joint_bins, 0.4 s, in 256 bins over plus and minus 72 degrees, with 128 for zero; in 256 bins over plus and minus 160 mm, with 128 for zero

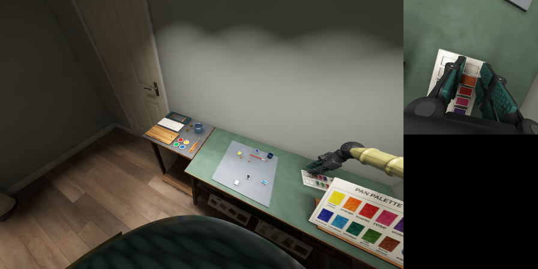R joints 92 54 59 76 118 59 -81, 817 -446 74, -2 28 -96, 100 3 -1, 29. Torso joints 772. Camera 127 30 825, 67 27 -69, 38 -93 0

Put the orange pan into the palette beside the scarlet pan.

125 126 129 124 129 127 125 53 128
